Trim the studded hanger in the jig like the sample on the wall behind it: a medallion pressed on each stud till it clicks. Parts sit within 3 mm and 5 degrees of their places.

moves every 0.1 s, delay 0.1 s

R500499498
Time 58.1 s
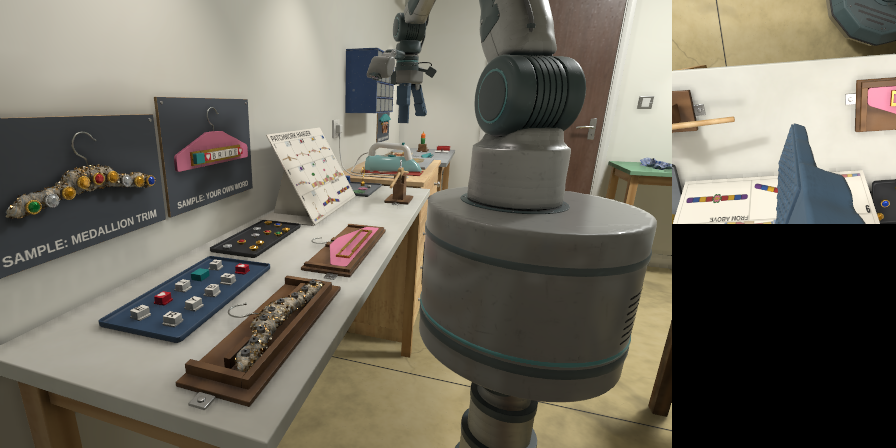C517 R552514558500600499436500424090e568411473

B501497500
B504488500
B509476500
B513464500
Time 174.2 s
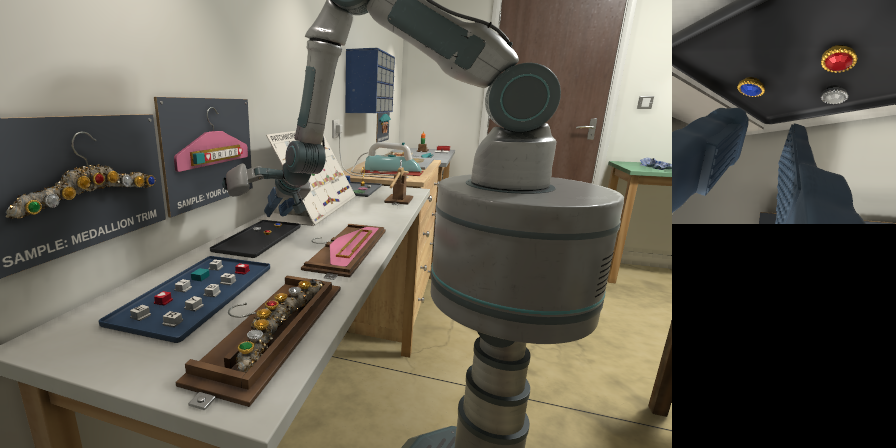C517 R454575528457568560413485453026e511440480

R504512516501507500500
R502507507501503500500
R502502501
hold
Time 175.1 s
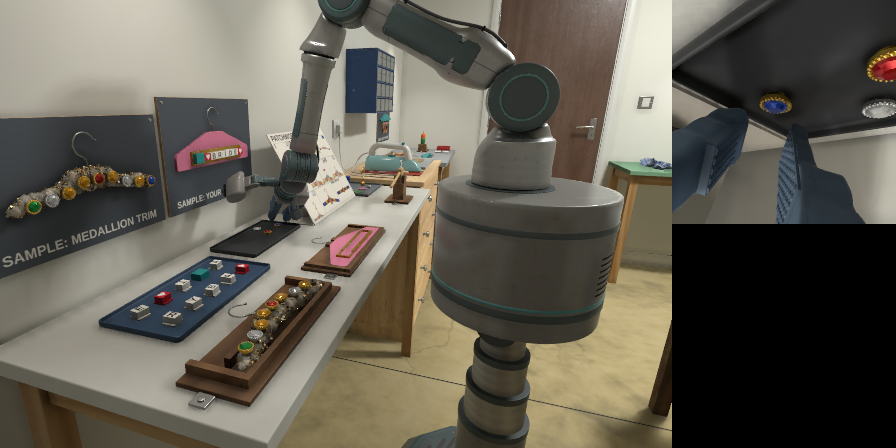C517 R455581533463567564409486461026e508447483

R501507500
R501504500
R501502500
hold
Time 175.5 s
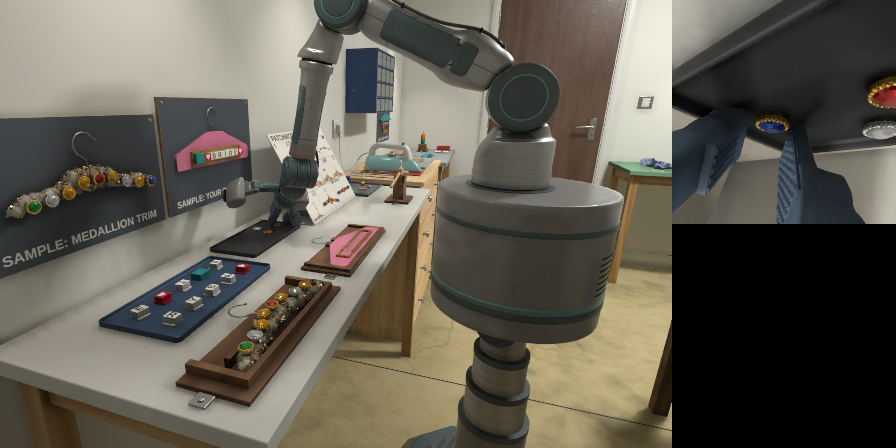C517 R455584533463567564409486461026e506450483

hold
R502499500499500500474
hold
hold
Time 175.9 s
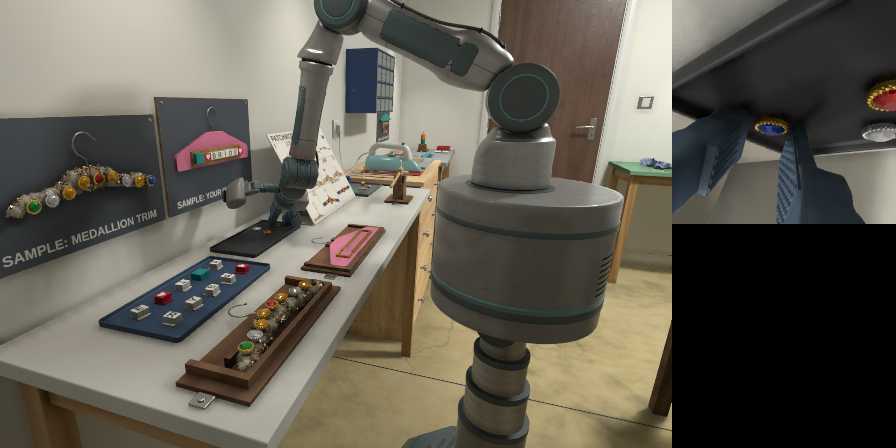C517 R455584533463568563409486462020e506450483

R501499500
R501497500
R501491500
R501483499
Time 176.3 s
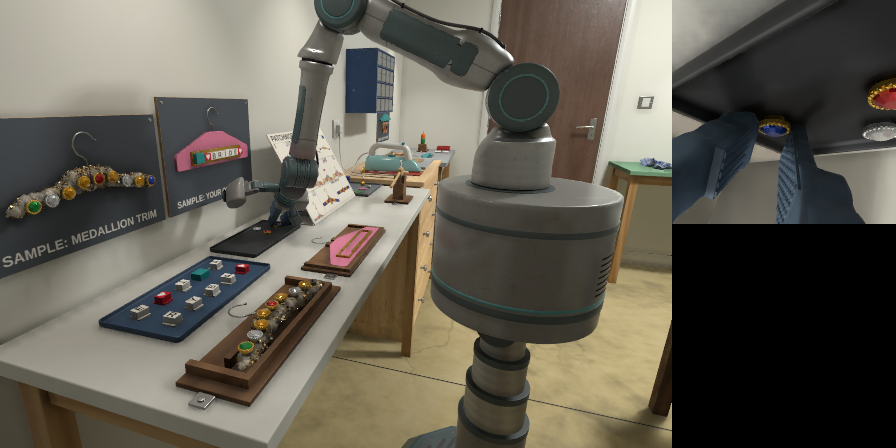C517 R455584533463568563409486462019e506450484

R501478492500496500500
R499477483500491500500
R499480472500486500500
R499483464500482501500
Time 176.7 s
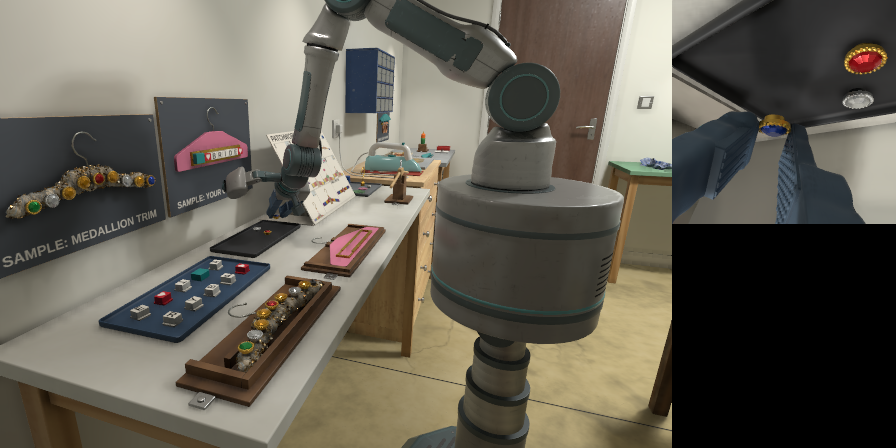C517 R454576529458568560412486454019e510443482

R500486460500480501500
R500489459499479500500
R502492458499479500500
R503493458499479500500
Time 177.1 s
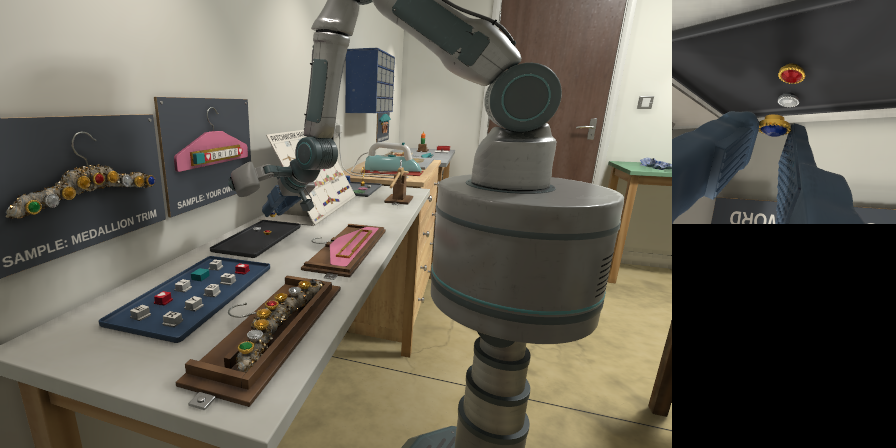C517 R454571512443568546428486432019e513436477

R505493458499479501500
R506493457499479500500
R508495457499479500500
R509495457499479500500
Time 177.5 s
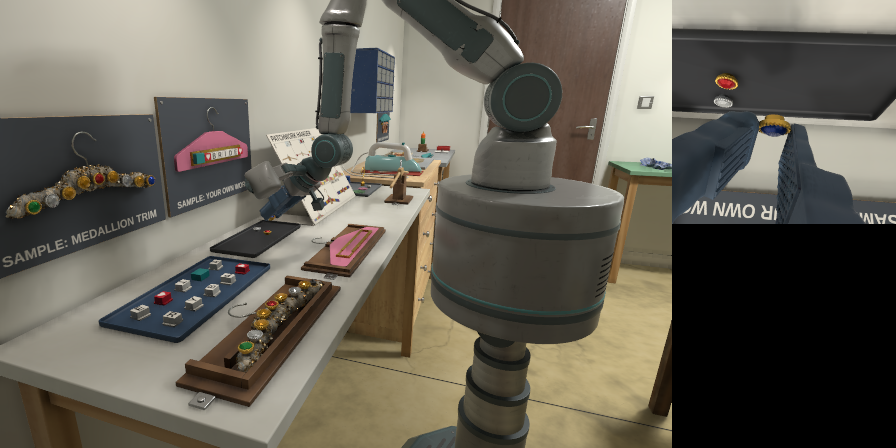C517 R456569495432568527451485414019e516432474

R511496457499479501500
R512497456499479500500
R513497455499479500500
R514497455499479500500
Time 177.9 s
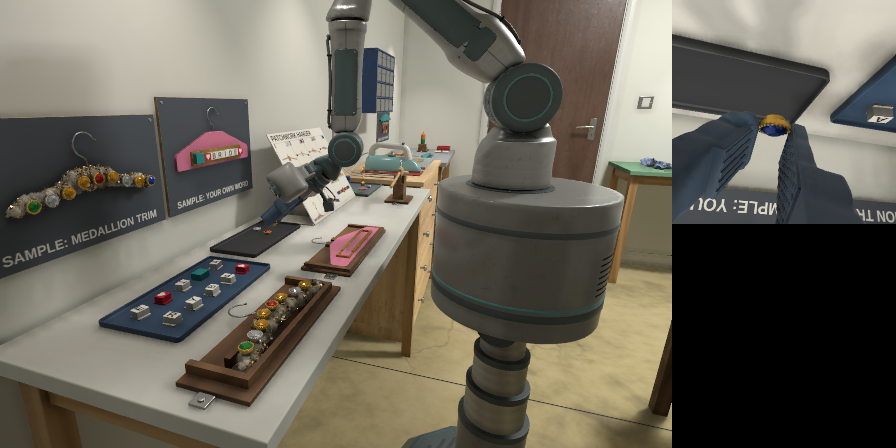C517 R460568478427568507477485404019e517430472

R516497455499479501500
R518498455499478500500
R519499455499478500500
R521500455499479500500
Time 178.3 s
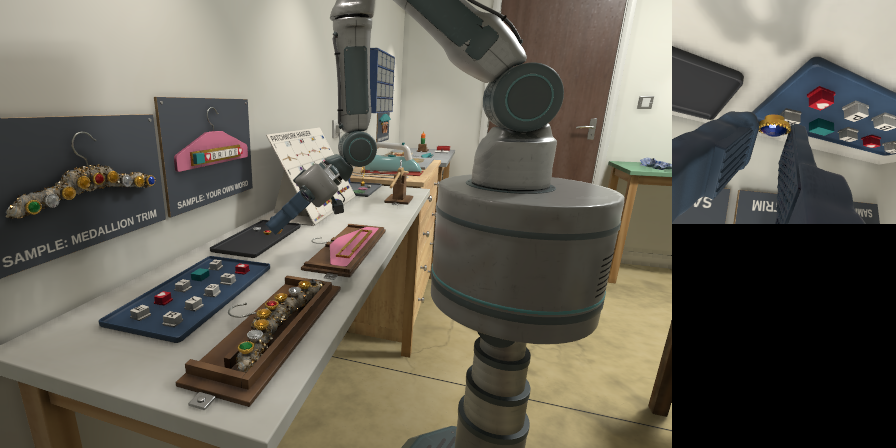C517 R466567459428568485506484401019e518429469

R522501454499479500500
R523501454499479500500
R525501454499479500500
R526502454499479500500
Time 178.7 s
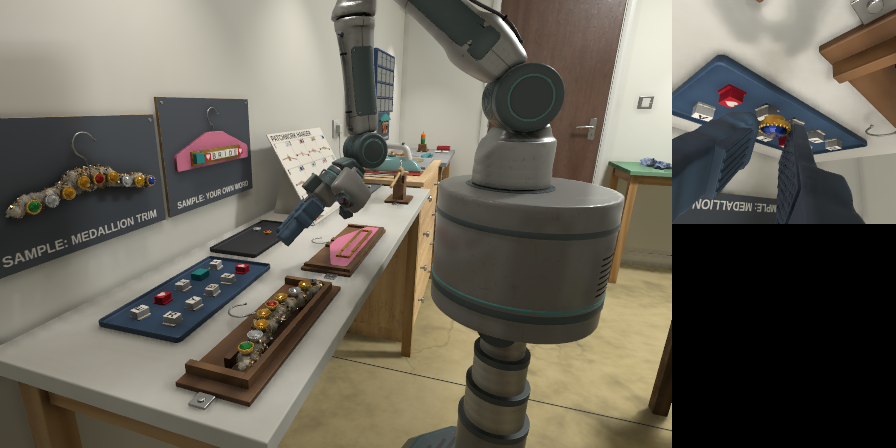C517 R475568441436568464534484407019e517429465

R527504454499478500500
R528506455500479500500
R525508462499482500500
R521509470499486500500
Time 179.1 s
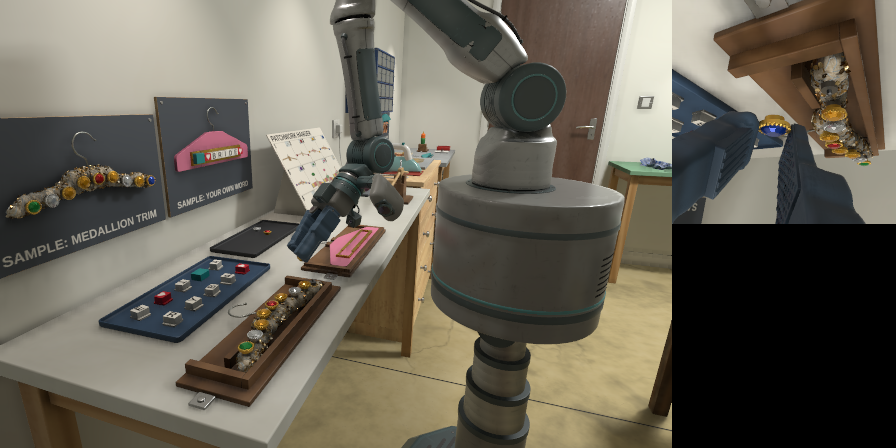C517 R486570423448568447559483421019e515431458

R513507483499492500500
R507505492500496501500
hold
hold
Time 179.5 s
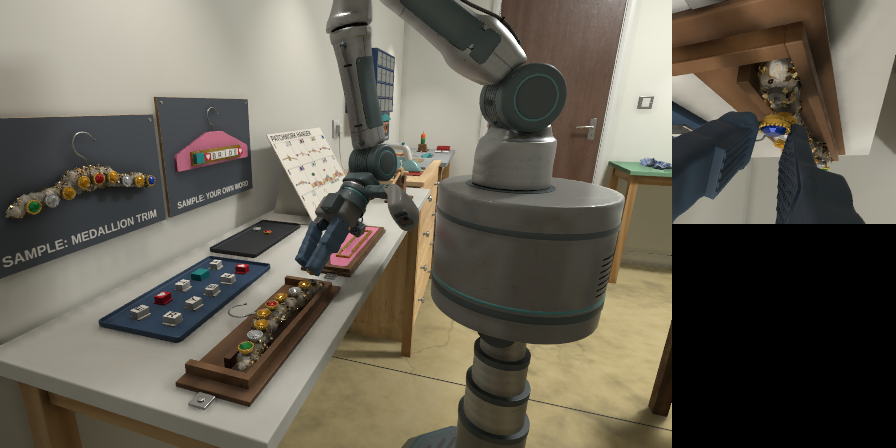C517 R490573416454567442567483428019e512435454

R501499500
hold
hold
R501502500499500499500
R502505501
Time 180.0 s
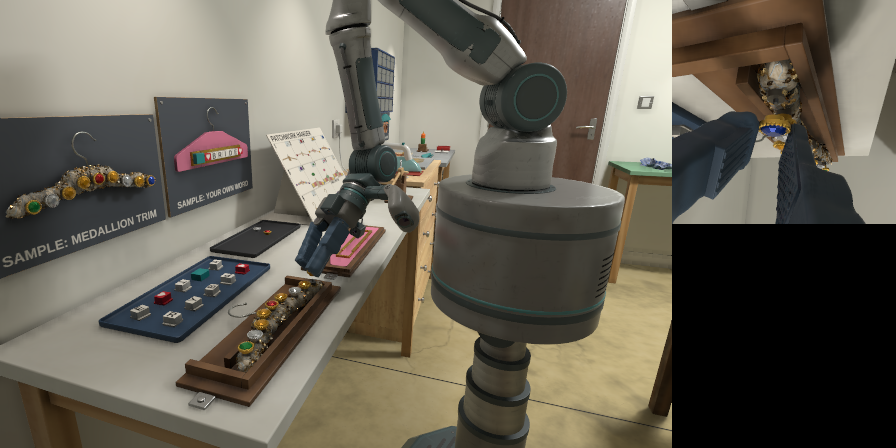C517 R490573416454567442567483428019e511436454

R502506501
R501506501
R501505500
R501506500
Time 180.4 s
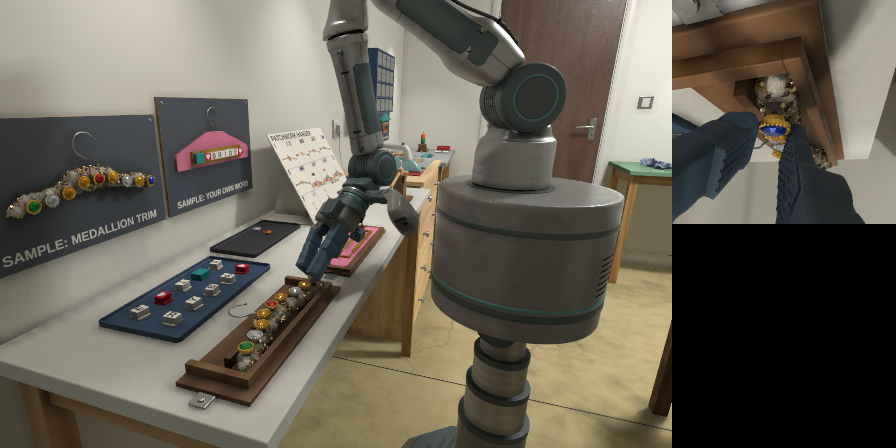C517 R490576416455567441567482428019e509438454

R501507500
R501509500
R501509500500500499500
hold
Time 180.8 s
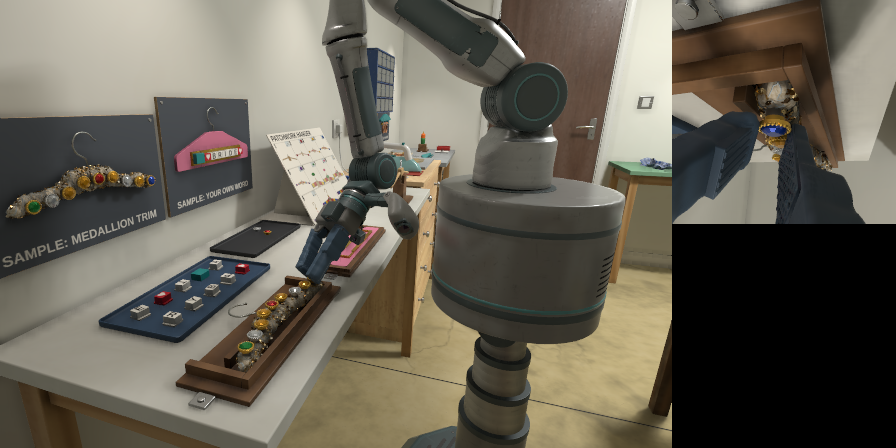C517 R490576416454566441567482428019e508440454

hold
R501504500500500499500
R501500500500500500510
R501499500500500500507
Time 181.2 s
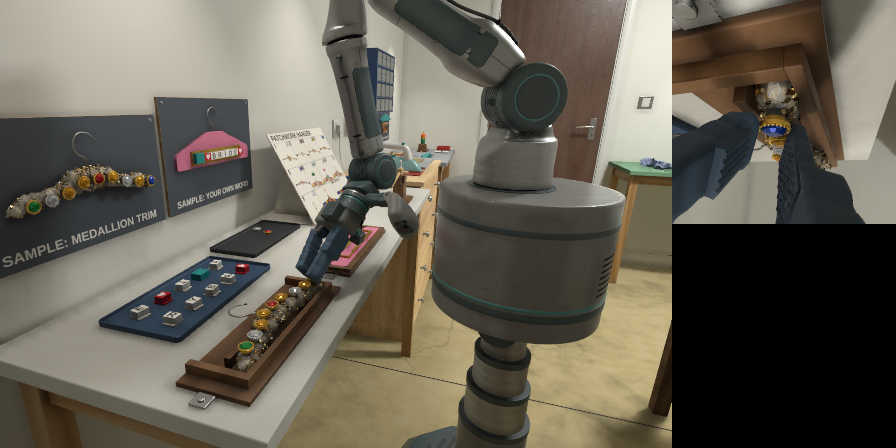C517 R490576416454566440567482428019e508440455

hold
hold
R501497500
R502491500
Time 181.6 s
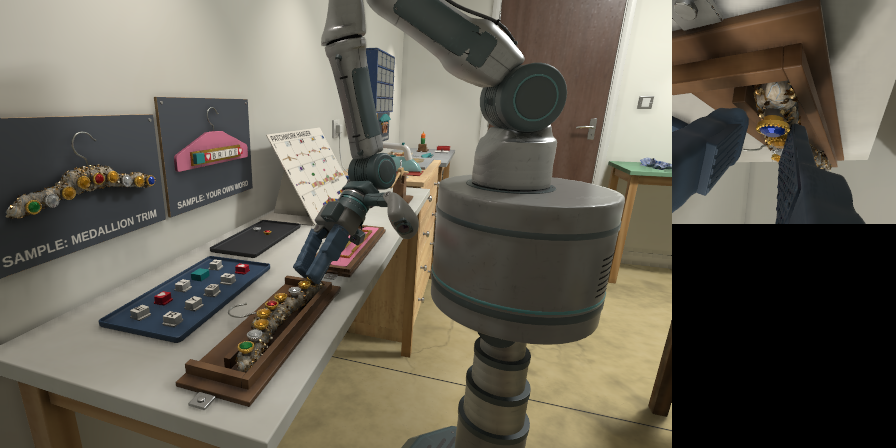C517 R490576416454566440567482428026e508440455

R502483499
R499477496
R495473493500500501540
R490468489500500500540
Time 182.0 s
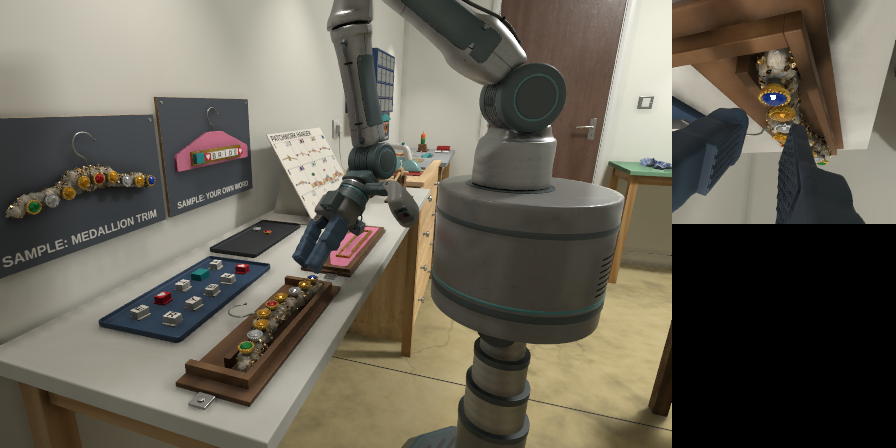C517 R490570415454566441567482428026e512434454

R487463486500500500540
R485464485500500500540
R487469486500500500535
R490477490
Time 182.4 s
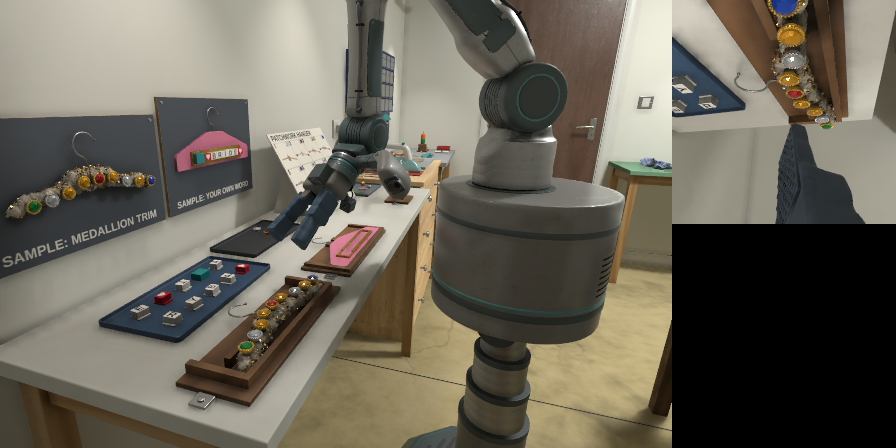C517 R484556410454566441567482428076e525421450

R494483494
R498491497
hold
hold
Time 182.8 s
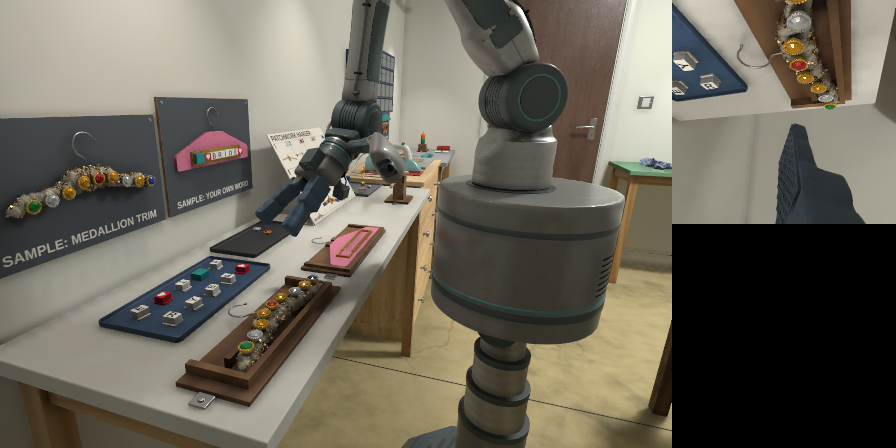C517 R481551408454566441567482428090e532416449

hold
hold
hold
hold
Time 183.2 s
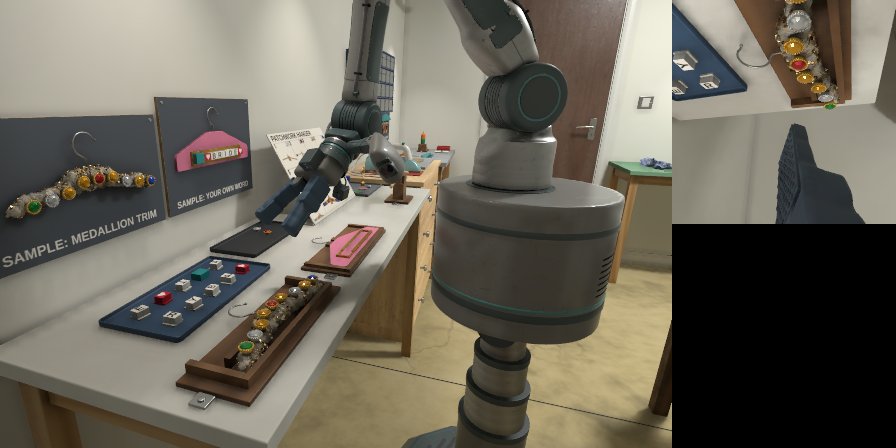C517 R481551408454566441567482428090e532416449

hold
hold
hold
hold
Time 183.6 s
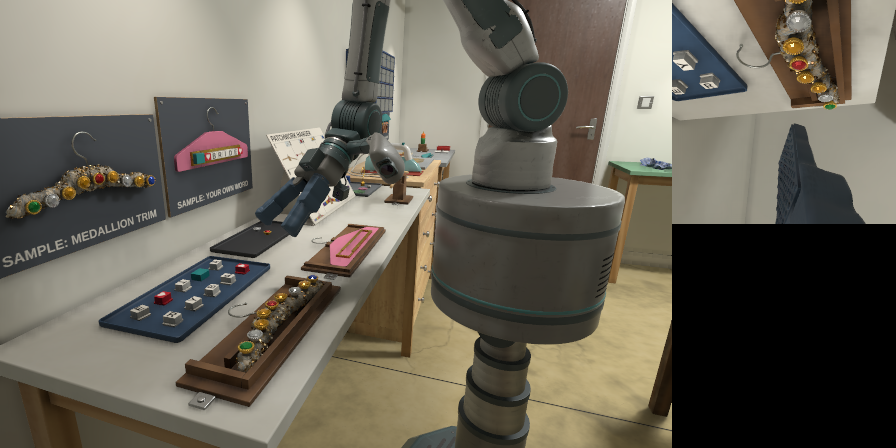C517 R481551408454566441567482428090e532416449

done
